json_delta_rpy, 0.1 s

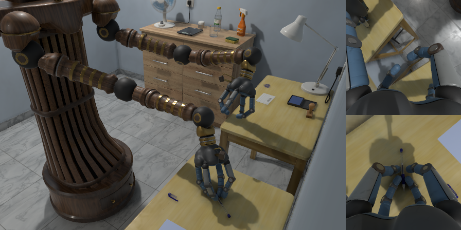R 1012 -187 25, 48 -39 -79, -88 -19 -44, 25, tips 0 -23 179, 23 0 179, -2 22 177, -21 0 178. L 901 170 130, 0 -53 -85, -100 0 0, 32, tips 0 26 163, 143 0 160, 0 -26 163, -146 0 157. Camera 1252 -838 794, -47 70 -54, 83 56 0

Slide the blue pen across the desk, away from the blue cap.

{"right": {"index": {"index_x": -0.6, "index_y": 0.0, "index_z": -0.9}, "middle": {"middle_x": 1.0, "middle_y": -1.1, "middle_z": -0.2}, "ring": {"ring_x": 1.2, "ring_y": -0.9, "ring_z": 0.1}}}
